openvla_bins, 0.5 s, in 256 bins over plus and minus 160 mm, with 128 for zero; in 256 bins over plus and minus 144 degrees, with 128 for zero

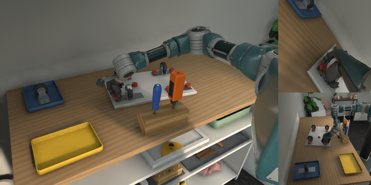R -100 15 942, 15 76 63, -62 -43 66, 22, tips 16 29 124, 23 66 125, 6 67 125, -9 40 63, -21 39 56. Base. Camera 557, 3 -84 -54

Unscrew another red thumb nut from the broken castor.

129 128 128 129 95 107 23 128 111 134 129 137 131 128 136 131 128 128 128 128 127 128 128 128 128
